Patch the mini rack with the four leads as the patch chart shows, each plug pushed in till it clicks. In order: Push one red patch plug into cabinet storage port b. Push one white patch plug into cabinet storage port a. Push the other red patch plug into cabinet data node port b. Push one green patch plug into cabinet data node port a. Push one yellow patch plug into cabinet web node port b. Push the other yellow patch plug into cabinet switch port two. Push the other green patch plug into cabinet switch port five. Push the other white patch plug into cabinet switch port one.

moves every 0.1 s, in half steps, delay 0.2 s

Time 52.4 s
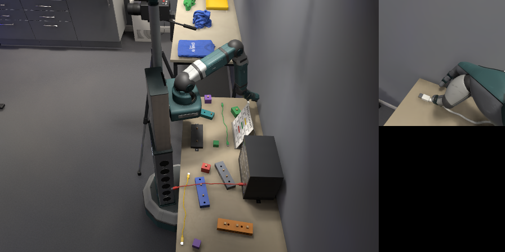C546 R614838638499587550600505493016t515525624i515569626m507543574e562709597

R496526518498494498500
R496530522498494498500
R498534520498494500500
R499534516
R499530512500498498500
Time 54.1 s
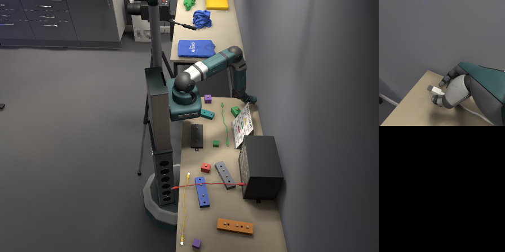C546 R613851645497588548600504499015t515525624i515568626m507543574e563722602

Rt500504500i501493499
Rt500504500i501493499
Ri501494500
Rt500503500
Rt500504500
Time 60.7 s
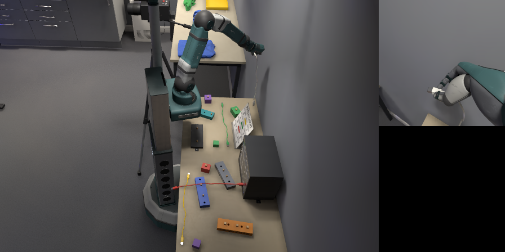C546 R606748647503585552600494505001t515534623i516557625m507545563e516658572

R520464432495514506500
R524460418495516508500
R524456412495518508500
R524456410495518508500
R521456408495518508500
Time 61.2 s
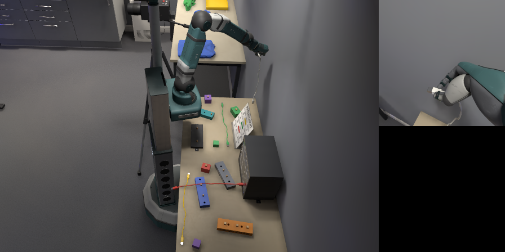C546 R611739629504587549600499493001t515534623i516557625m507545563e510655565

R517458405495520508500
R511458405497520508500
R509458404497520508500
R507458402495520510500
R503460402495520510500
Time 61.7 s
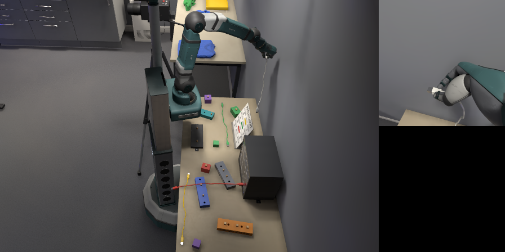C546 R614728608506589546597505477001t515534623i516557625m507545563e502654559

R499462403497520510500
R495462401497522510500
R491464401497522510500
R487464400499522510500
R483466400499522512500
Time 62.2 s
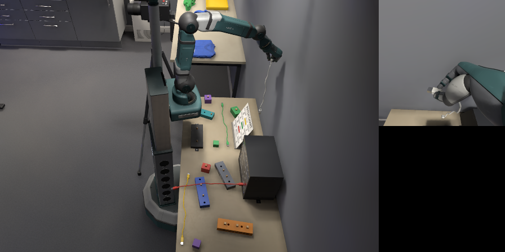C546 R614718583507590543590513458001t515534623i516557625m507545563e496653556

R479468400499524510500
R473470401499524510500
R469472401501524512500
R465474402501526512500
R461480402501526512500
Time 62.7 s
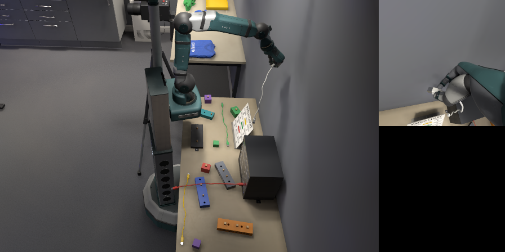C546 R608709558507591541577521440001t515534623i516557625m507545563e491653556

R455484403503528510500
R451488405503528510500
R444494406503530512500
R442502408505530513500
R438510412505532511500
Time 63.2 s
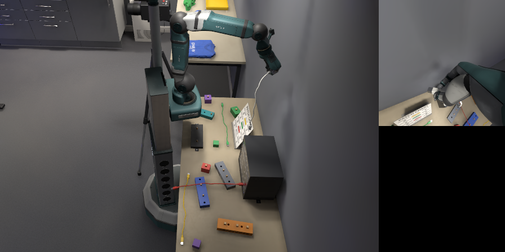C546 R595704532509590542554531422001t515534623i516557625m507545563e487653558

R432514413505532511500
R427518419507532511500
R423524423507534511500
R421528426507534511500
R418530432507534511500
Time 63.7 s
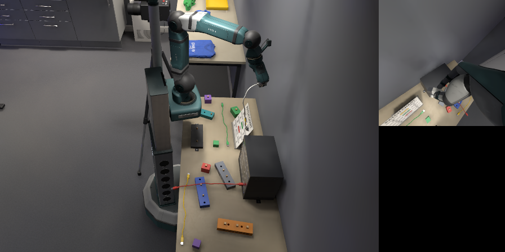C546 R580707513514589544529539413001t515534623i516557625m507545563e485654562

R415536438509534509500
R413540442509534509500
R410544447509534509500
R410548453509534507500
R411552462509534507500
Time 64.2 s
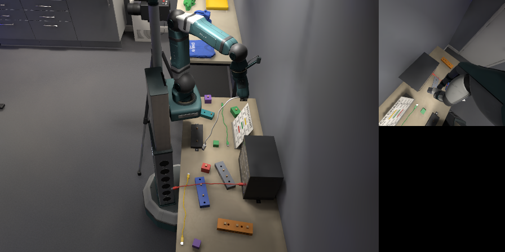C546 R559716498521586546497548412001t515534623i516557625m507545563e485654566

R411558468509534507500
R412562472511534507500
R414564478512534505500
R417570482510532505500
R421574489510532503500
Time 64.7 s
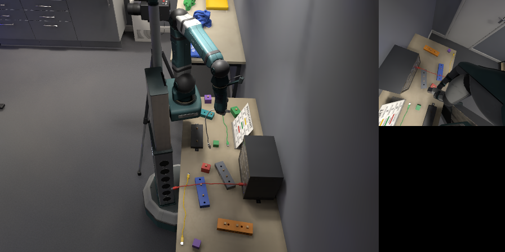C546 R537731490531583546467555423001t514534623i516557625m507545563e488654568

R426578495510530503500
R436584498508526503500
R452592500506520503500
R468596499504514500500
R494598495498504500500
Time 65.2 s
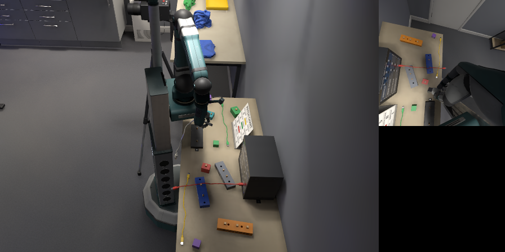C546 R518754488541580543446560441001t514534623i516557625m507545563e492653562

R519594490490496497500
R546582484482488496500
R566568478476484494500
R578554477473482489500
R584548478469480487500
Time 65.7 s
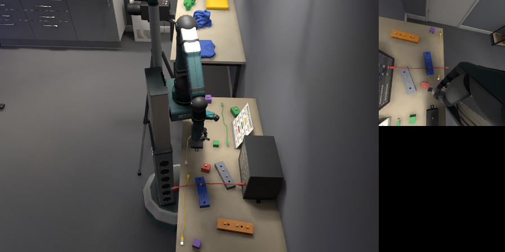C546 R523775485542583538449556435001t514535623i516557625m507545563e497654545

R582554482467480485500
R578564483465482483500
R570572478465484483500
R560578478465486483500
R546586480463488483500
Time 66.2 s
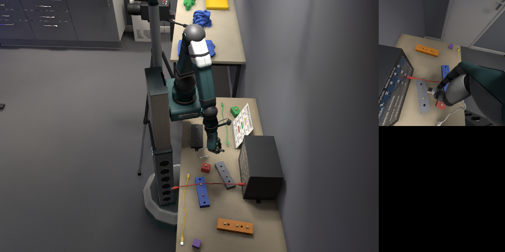C546 R543791479546586522468539414001t514535623i516557625m507545563e508659528

R535592487463488483500
R529594495465490485500
R526596500469490485500
R530596499475490488500
R535594495479490490500
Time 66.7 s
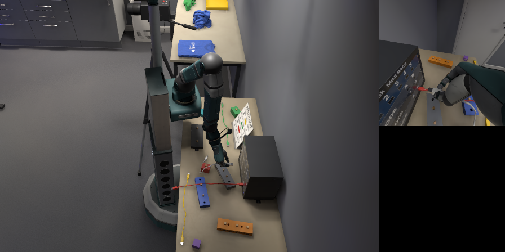C546 R554815474557582502482515403001t514535623i516557625m507545563e528685500

R535582495485492493500
R530568497490492495500
R524552498t506529487
R518536500498496498500
R510518501
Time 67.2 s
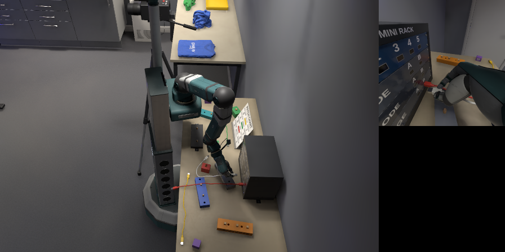C546 R563836473563578496491502400001t514535623i516557625m507545563e540712490

hold
hold
hold
hold
hold
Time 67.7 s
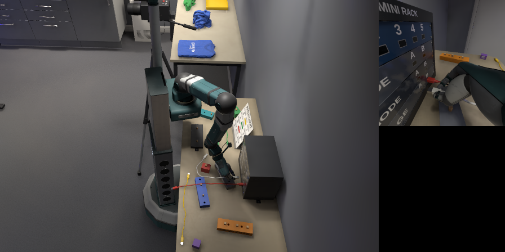C546 R564840473563577496492501400001t515534623i516557625m507545563e541714490

hold
hold
hold
hold
hold
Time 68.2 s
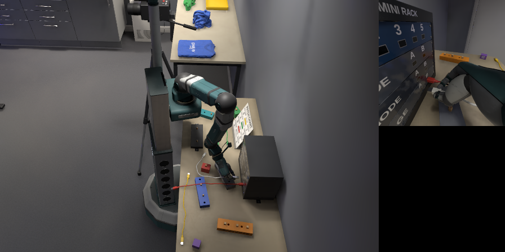C546 R564840473563577496492501400001t515534623i516557625m507545563e541714490

hold
hold
hold
hold
hold
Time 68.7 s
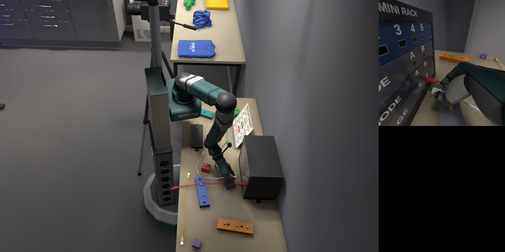C546 R564840473563577496492501400001t515534623i516557625m507545563e541714490

hold
hold
R502506500503506492500
R506514503503510484500
R510518503504512480500
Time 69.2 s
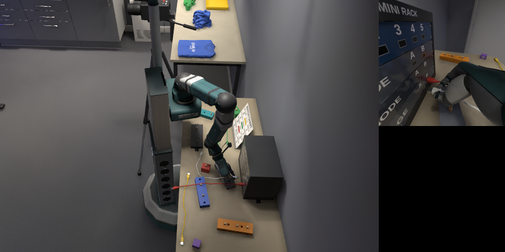C546 R565840473564577496492501400001t515534623i516557625m507545563e541715489

R512516501506512480500
R514508501503506486500
R516502499500500496500
R512500501500498500500
R508500501500498500500
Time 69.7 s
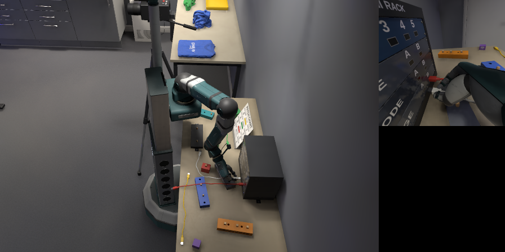C546 R568843473574567493485507401001t515534623i516557625m507545563e544722490

R506500501
R504500502
R506498503500498500500
R506500501
hold
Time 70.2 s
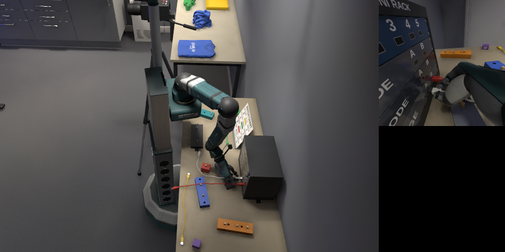C546 R570843474574567494486507401001t515534623i516557625m507545563e545722490

R504500500
hold
hold
hold
hold
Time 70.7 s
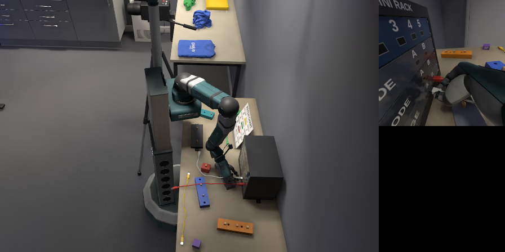C546 R570843474574567494486507401001t515535623i516556625m507545563e545722490

hold
Rt506539479i509461475
Rt506541477i509459472
R508498501500498500500t507542476i510458471
R512496501
R516496499500496500500
R516498501
R518498502500496500500
R520500502i510456470
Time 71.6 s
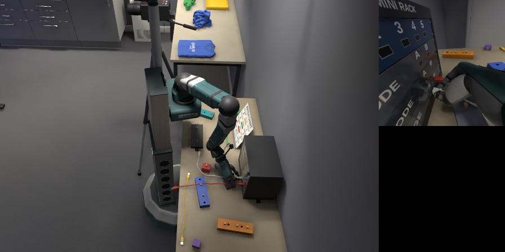C546 R572842474574567496488507401000t514536623i516558625m507545563e546720491

R522500502500496500500
R522500504500496500500
R520500504t509538478i511454469
Rt509538477i511454470
hold
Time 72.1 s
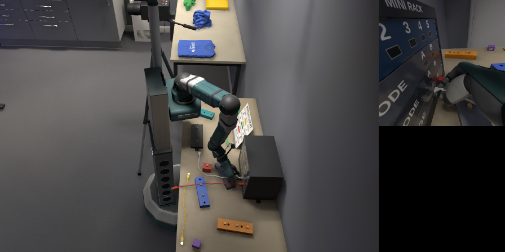C546 R574842474574568497490507401000t511539622i515561626m507545563e547720492

hold
R504502496500500500500t505520491i505473489
R495504493500502500500t501500500i500499500
R496504496500502498500t500498500i500503500
R496500500t499498500i499505500
R490492499500502500500t500492500i499509499m500500502
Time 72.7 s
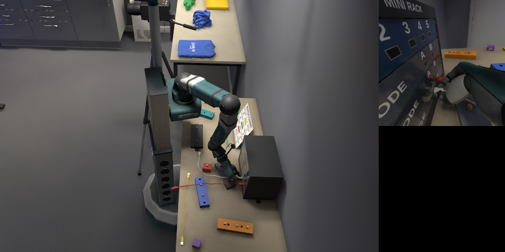C546 R574842474574568496488507401001t512536623i516560626m507545562e546720492

R482480498500504500500t502490501i499507500m500499507
R474468502500506500500t503491502i500504500m500499505
R468462503500506500500t503496501i501500500m500498505
R470464503500506500500m499498504
R476470504500504500500i500499500
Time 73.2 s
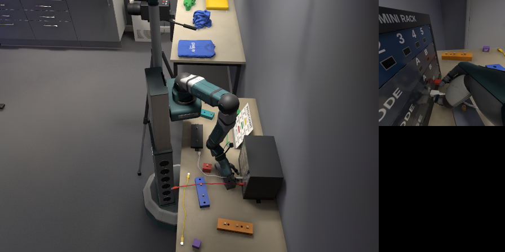C546 R569837474574567494485507401016t514526624i515569626m507543568e543714491

R482478502500504500500m500500502
R486484501m500501502
hold
hold
Rm500501502
